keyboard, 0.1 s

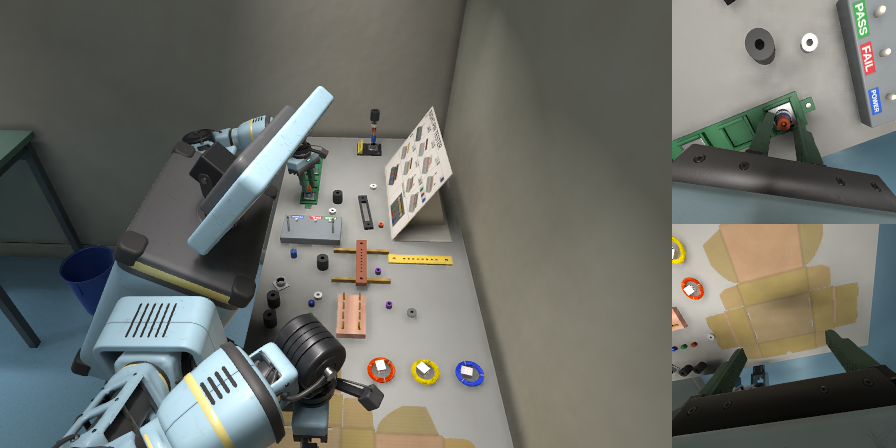R -34 706 333, 0 100 0, -4 0 -100, 110. L -97 928 1281, 14 98 -10, -61 1 -79, 28. Base. Camera 983, 0 65 76, 100 0 0

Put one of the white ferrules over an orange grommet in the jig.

L> r1 w1 e1
